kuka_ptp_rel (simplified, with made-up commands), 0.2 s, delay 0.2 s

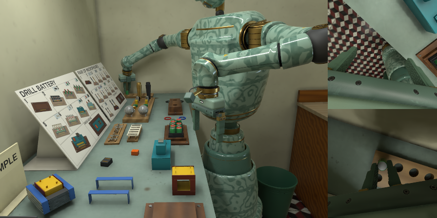R joints 96 96 -116 72 103 -68 91, 286 -744 850, 0 -25 -97, -100 1 0, 21. L joints 92 71 -100 126 107 -94 84, 379 310 901, 0 0 -100, 0 -100 0, 110. Torso joints 312. Base. Camera 828 879 1198, -44 -85 -29, -88 47 -3

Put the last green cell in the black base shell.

R: PTP_REL {A1 1.31, A2 2.53, A3 6.54, A4 4.03, A5 0.15, A6 -9.38, A7 3.89}
R: GRIP(0.1)
L: PTP_REL {A1 -0.01, A2 -0.06, A3 0.00, A4 -0.10, A5 0.02, A6 0.01, A7 -0.04}
